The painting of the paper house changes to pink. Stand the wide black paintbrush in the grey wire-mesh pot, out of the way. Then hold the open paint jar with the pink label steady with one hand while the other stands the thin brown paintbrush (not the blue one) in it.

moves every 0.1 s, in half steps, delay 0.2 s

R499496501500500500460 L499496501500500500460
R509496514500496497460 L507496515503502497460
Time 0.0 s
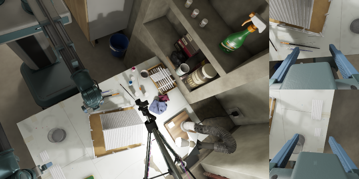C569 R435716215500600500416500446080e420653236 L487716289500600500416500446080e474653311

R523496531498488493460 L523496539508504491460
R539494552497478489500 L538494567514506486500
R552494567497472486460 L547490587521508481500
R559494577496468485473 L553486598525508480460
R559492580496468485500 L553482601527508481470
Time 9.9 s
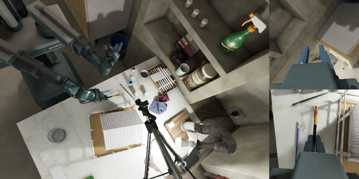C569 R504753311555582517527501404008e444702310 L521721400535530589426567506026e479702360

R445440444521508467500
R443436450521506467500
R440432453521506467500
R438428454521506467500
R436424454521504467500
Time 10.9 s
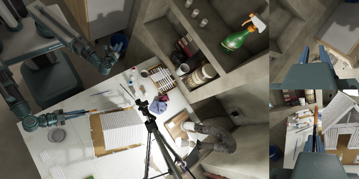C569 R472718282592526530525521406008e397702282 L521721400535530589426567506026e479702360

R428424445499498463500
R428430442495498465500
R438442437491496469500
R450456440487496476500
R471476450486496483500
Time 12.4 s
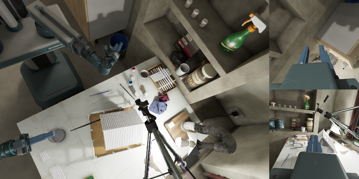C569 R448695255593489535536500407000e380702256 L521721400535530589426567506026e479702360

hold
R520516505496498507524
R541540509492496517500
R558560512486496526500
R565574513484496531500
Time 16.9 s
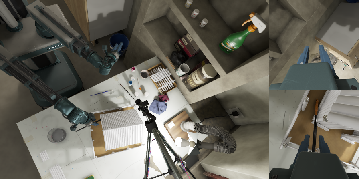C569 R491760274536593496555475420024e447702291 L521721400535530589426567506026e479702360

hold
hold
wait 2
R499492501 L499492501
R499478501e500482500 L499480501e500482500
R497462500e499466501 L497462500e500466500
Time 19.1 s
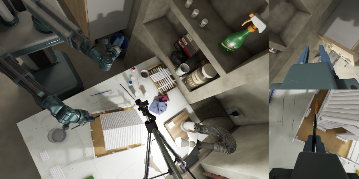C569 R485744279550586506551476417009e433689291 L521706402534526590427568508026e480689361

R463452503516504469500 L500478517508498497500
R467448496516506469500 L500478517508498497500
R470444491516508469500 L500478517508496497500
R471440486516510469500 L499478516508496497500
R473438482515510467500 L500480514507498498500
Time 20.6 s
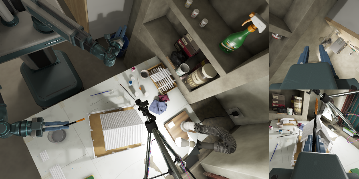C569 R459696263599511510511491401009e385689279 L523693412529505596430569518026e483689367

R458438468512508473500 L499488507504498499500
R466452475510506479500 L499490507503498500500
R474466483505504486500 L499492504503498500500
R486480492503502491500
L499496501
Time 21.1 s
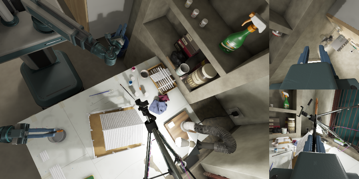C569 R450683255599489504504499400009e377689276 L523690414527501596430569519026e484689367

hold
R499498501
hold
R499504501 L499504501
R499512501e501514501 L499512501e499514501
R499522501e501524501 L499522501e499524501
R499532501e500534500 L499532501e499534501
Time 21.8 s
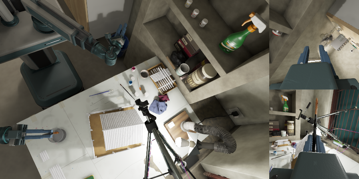C569 R449683255599488503503500400009e377691275 L523691414527501596430569519026e484691367

R499542501e499540501 L499542501e499540501
R499552501e499544501 L499552501e499544501
R499556501e499544501 L499556501e499544501
R499552501e499544501 L499552501e499544501
R499546501e499544501 L499546501e499544501
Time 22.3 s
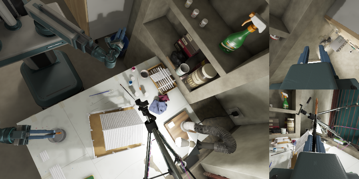C569 R449692255599488503503500400009e377699275 L523701414527502596430569518026e484699367

R499546501e499544501 L499548501e499544501
R499546501e499544501 L499548501e499544501
R499546501e499544501 L499546501e499544501
R499546501e499544501 L499546501e497544500
R499546501e499544501 L499546501e497544500
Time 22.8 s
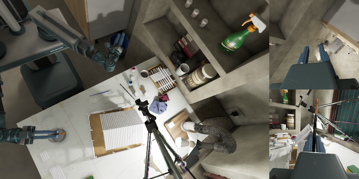C569 R449705255599489503503500400009e377712275 L523714414527503596429569518026e484712367

R499548501e499544501 L499548501e497544500
R499546501e499544501 L499546501e497544500
R499546501e499544501 L499548501e497544500
R499548501e499544501 L499548501e497544500
R499546501e499544501 L499546501e497544500
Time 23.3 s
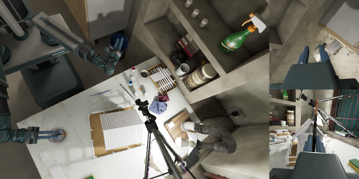C569 R449719255599489503503500400009e377727275 L523727414527503596429569518026e484727367

R499544501e499544501 L499544501e497544500
R499546501e499544501 L499546501e497544500
R499544501e499544501 L499544501e497544500
R499538501e501544501 L499538501e497544500
R499528501e501538501 L499530501e497538500
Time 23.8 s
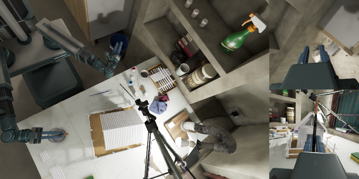C569 R449731255599489503503500400009e377739275 L523740414527503596430569518026e484739367

R499518501e501524501 L499518501e497524500
hold
hold
hold
hold
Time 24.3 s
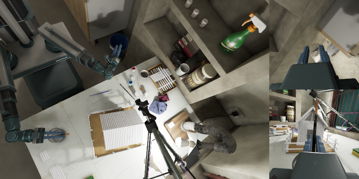C569 R449737255599487503503500400009e377745275 L523746414527501596430569519026e484745367

R499498501500500500523
hold
hold
hold
hold
hold
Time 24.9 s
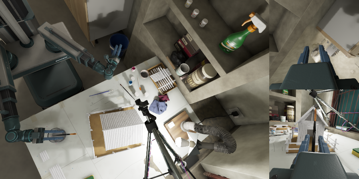C569 R449737255599488503503500400032e377745275 L523746414527501596430569519026e484745367

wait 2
R499496501 L499496501
R499488501e500490500 L499488501e497490500
R499476501e500478500 L499478501e497478500
R499464501e500466500 L499466501e497466500
R499456501e500460500 L499456501e497460500
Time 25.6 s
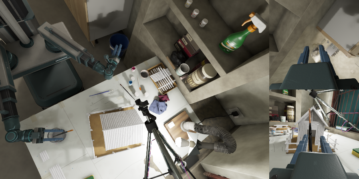C569 R449736255599488503503500400032e377743275 L523744414527501596430569519026e484743367

R499446501e500456500 L499446501e497456500
R499440501e501456501 L499440501e497456500
R500444500e500456500 L499444501e497456500
R500446500e500456500 L499446501e497456500
R499448501e500456500 L499448501e497456500
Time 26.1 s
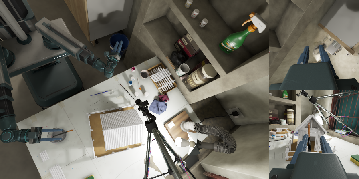C569 R449724255599486503503500400032e377731275 L523732414527500596430569520026e484731367

R497446503e499456501 L499448501e497456500
R499448501e499456501 L499448501e500456500
R499450501e500456500 L499450501e500456500
R499448501e500456500 L499448501e500456500
R499450501e500456500 L499450501e499456499
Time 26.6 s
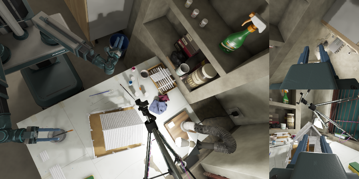C569 R449711255599486503503500400032e377718275 L523719414527499596430569520026e484718368

R497450500e500456500 L499450501e499456499
R497448500e500456500 L499448501e499456499
R499448501e500456500 L499450501e499456499
R499448501e501456501 L499450501e499456499
R499452501e501456501 L499452501e499456499
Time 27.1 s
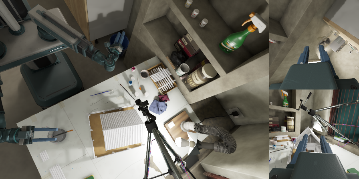C569 R449699255599486503503500400032e377706275 L523707414527500596430569520026e484706368

R499460501e499456501 L499460501e500456500
R499472501e499468501 L499472501e500468500
R499486501e499486501 L499486501e500486500
hold
hold
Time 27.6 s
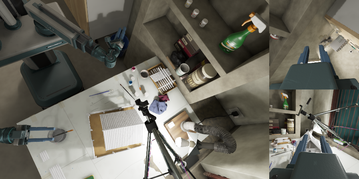C569 R449689255599488503503500400032e377696275 L523698414527501596430569519026e484696368

hold
R512504520500500503520 L507516490492500500500
R527514538499498507500 L518538478480502500500
R543522556497496511500 L525558463472502500500
R553530568495494514500 L526570450465500502500
R561534578493494516500 L522576440463500503500
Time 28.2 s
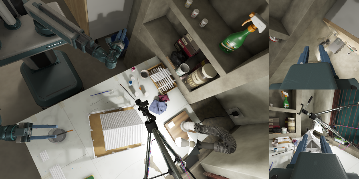C569 R454691260600491504504499400039e381697281 L525703410528510596430570513026e487697364

R564536584492494517500 L513574435462500505500
R561536587492494517500 L505570432465500505500
R561536587489492517500 L500566431466500506500
R561534587488492516500 L496562429468500508500
R561534587488492516500 L493560429468500510500
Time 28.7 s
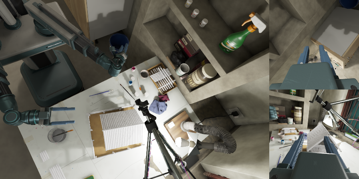C569 R470701282599507510510494401052e394697297 L530723393527541587427568490026e493697353

R559532588486490514500 L492560428468498510500
R561530587485490513500 L492558428466496512500
R559526585486492512500 L495556428465492513500
R556522580485492510500 L497554428466490515500
R552520573485492507500 L503550431465490516500
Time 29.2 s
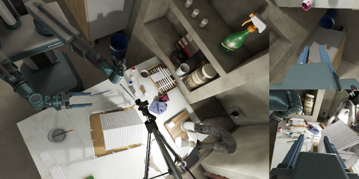C569 R486710303597520516519483403052e406697309 L528738375521565573422556472026e495697346

R549516567485492507500 L507544432465488516500
R545514560486492506500 L513538435466486515500
R540510553487494504500 L517532436468486516500
R536508549489496503500 L523526436468484516500
R535506545489496503500 L527520437469484515500
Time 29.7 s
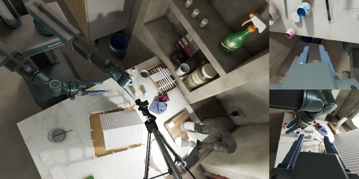C569 R502716323593530519528471408052e422697324 L531752354501588548421530447026e511697340

R530504538490496502500 L527514443472484512500
R523502531492496500500 L525508452476486510500
R516500524494496500500 L519504463480490509500
R510498515497498500500 L514500474486492506500
R503498508 L507498487
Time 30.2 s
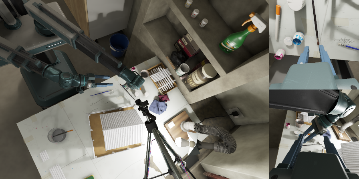C569 R510718334592533519532463413052e429697331 L538757339485596523427505432026e527697338

hold
R497496500
hold
hold
hold
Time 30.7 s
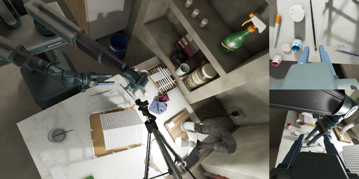C569 R511718335592534519532463413052e430697332 L540757336482597519429501430026e529697338

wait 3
R497502500 L499500501
R497516500e500518500 L499514501e501518501
R497532500e500534500 L499532501e501534501
R497544500499500499500e500544500 L497542500e500544503
R496544501e500546500 L497544500e500546500
R497538503e500542500 L497538500e500542500
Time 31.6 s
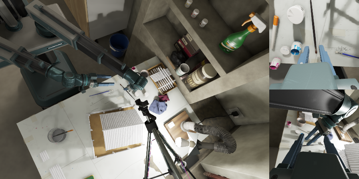C569 R511723335592534519532463413052e430700332 L540762336482597519429501430026e529700339

R499522501e500526500 L499522501e501526501
hold
hold
hold
L497496500
